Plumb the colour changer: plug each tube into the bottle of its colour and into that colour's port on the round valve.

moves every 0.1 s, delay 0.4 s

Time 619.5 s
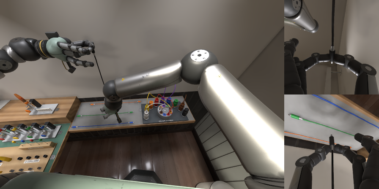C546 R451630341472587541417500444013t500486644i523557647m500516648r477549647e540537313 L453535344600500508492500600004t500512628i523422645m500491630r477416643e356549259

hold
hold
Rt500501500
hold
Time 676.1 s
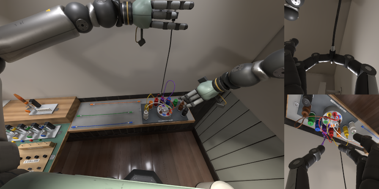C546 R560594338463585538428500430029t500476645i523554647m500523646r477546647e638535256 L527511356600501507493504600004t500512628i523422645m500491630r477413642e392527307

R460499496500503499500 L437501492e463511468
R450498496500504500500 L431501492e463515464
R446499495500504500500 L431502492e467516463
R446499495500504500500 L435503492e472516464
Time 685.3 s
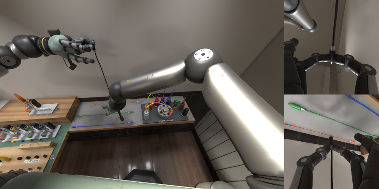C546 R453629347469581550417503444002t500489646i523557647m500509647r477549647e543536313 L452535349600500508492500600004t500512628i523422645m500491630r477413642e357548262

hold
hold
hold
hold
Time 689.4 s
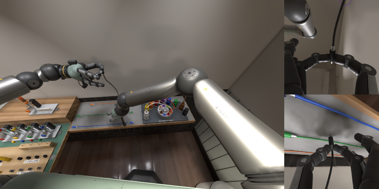C546 R453653348467585542417496444002t500490645i523557647m500509647r477549647e542552314 L453563350600500508492500600004t500512628i523422645m500491630r477413642e357552263

R501499499m500491496
Rt500503499m500490495
Rt500505498m500489495
Rt500507497m500488495
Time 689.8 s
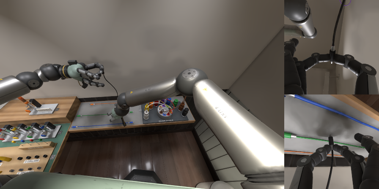C546 R453653348467585542417496444003t500489645i523557647m500510647r477549647e542552314 L453563350600500508492500600004t500512628i523422645m500491630r477413642e357552263

hold
Rt500502499i500505499m500501500r500505500
Rt500510496i500543484m500488495r500551485
Rt500517492i500536489m500479489r500544489
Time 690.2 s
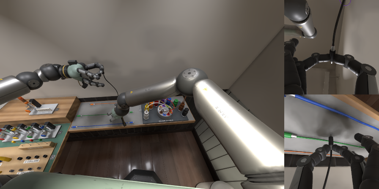C546 R453653348467585542417496444002t500488646i523557647m500508646r477549647e542552314 L453563350600500508492500600004t500512628i523422645m500491630r477413642e357552263

Rt500517491i500519495m500476487r500525493
Rt500513494i500498502m500481491r500497502
Rt500510496i500493504m500484493r500493504
Ri500493504r500493504
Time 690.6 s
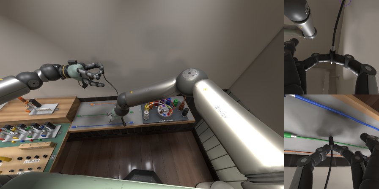C546 R453653348467585542417496444002t500489645i523581642m500509647r477577644e542552314 L453563350600500508492500600004t500512628i523422645m500491630r477413642e357552263

Ri500493504r500493503
Rt500511495i500493503r500494503
hold
hold
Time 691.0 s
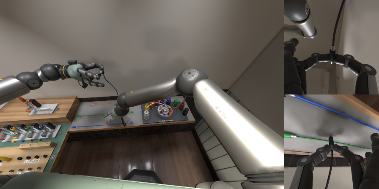C546 R453653348467585542417496444001t500490645i523586641m500509647r477585641e542552314 L453563350600500508492500600004t500512628i523422645m500491630r477413642e357552263

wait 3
Ri500496502r500496502
Ri500493502r500496501
Rr500492503
Ri500495501r500493502
Ri500495501r500493502
Ri500495501r500495501
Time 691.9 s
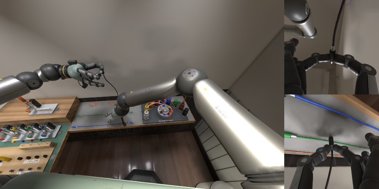C546 R453653348467585542417496444001t500490645i523578645m500509647r477577645e542552314 L453563350600500508492500600004t500512628i523422645m500491630r477413642e357552263

Ri500495501r500495501
Ri500496500r500495501
hold
hold
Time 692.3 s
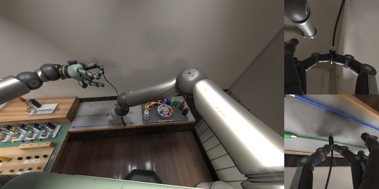C546 R453653348467585542417496444001t500490645i523569647m500509647r477568648e542552314 L453563350600500508492500600004t500512628i523422645m500491630r477413642e357552263

hold
Rt500501500i500496500m500495498r500500499
Rm500493497r500499499
Ri500496500m500490495r500499499
Rt500503499i500496500m500488495r500497500
Rt500504497m500488494r500496500
Rt500506496r500496500
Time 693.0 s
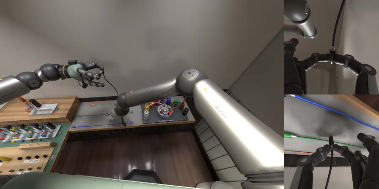C546 R453653348467585542417496444002t500489645i523562647m500510647r477563649e542552314 L453563350600500508492500600004t500512628i523422645m500491630r477413642e357552263

Rt500509495m500488494r500496500
hold
hold
hold
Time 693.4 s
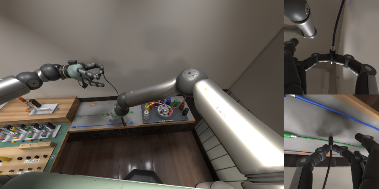C546 R453653348467585542417496444002t500488646i523558647m500508646r477559648e542552314 L453563350600500508492500600004t500512628i523422645m500491630r477413642e357552263

Rt500502500i500537488m500498500r500536488
Rt500505498i500541485m500493497r500542484
Rt500509496i500526491m500487494r500528490
Rt500510495i500501500m500485493r500503499
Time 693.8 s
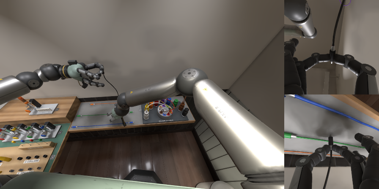C546 R453653348467585542417496444002t500488645i523558647m500508646r477556648e542552314 L453563350600500508492500600004t500512628i523422645m500491630r477413642e357552263

Rt500510496r500495503
Ri500493504r500493504
Ri500493504r500494503
Ri500494503r500495503
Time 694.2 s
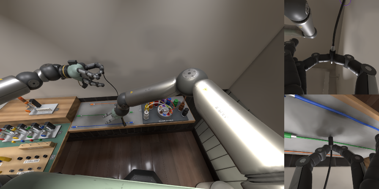C546 R453653348467585542417496444002t500488645i523593636m500508646r477593636e542552314 L453563350600500508492500600004t500512628i523422645m500491630r477413642e357552263

Ri500494503r500496503
Ri500495503r500496502
Ri500496502r500495503
hold
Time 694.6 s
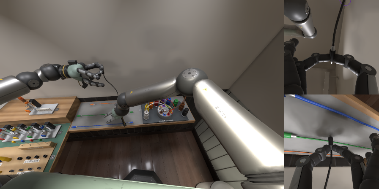C546 R453653348467585542417496444001t500489645i523584642m500508646r477585641e542552314 L453563350600500508492500600004t500512628i523422645m500491630r477413642e357552263

hold
hold
Ri500498501r500499500
Ri500497501
Ri500496501r500493502
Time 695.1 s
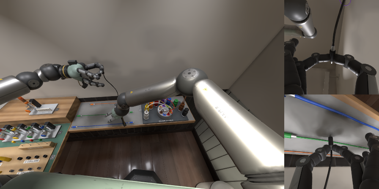C546 R453653348467585542417496444001t500489645i523578645m500508646r477579645e542552314 L453563350600500508492500600004t500512628i523422645m500491630r477413642e357552263

Ri500496501r500492503
Ri500496501r500492503
Ri500496501r500493502
Ri500496501
Ri500496500r500496500
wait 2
